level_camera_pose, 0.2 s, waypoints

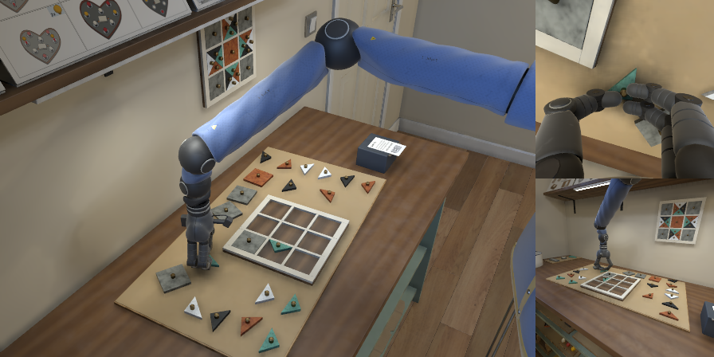R -180 984 984, 0 100 0, -13 0 -99, 4, tips 0 -16 157, 15 12 159, -15 8 160. Base. Camera 1004, 0 58 81, 100 1 0
R455746496500600500487500401004t500500500i500500500m500500500 B500500500

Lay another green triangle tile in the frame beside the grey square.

R455746496500600500486500401000t500508497i500496499m500497497 B500500499
